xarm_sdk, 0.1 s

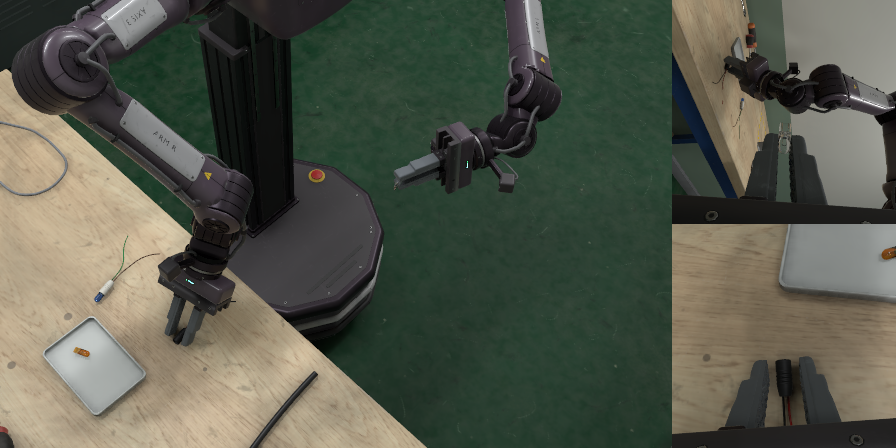R 317 -541 17, 12 -60 -79, -98 -20 0, 24. L 434 -144 171, -35 -93 -4, -16 2 99, 9. Camera 854 -784 1142, -37 42 -83, 72 69 3
right.set_servo_cartesian([317.1, -540.9, 17.3, 179.8, -37.9, -78.4])
right.set_gripper_position(184)
left.set_servo_cartesian([433.9, -143.5, 171.1, 92.1, -9.1, -21.1])
left.set_gripper_position(67)

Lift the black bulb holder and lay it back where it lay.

right.set_servo_cartesian([316.9, -540.9, 17.2, 179.8, -38.0, -78.4])
right.set_gripper_position(0)
left.set_servo_cartesian([433.9, -143.7, 171.1, 92.1, -9.1, -21.1])
left.set_gripper_position(44)
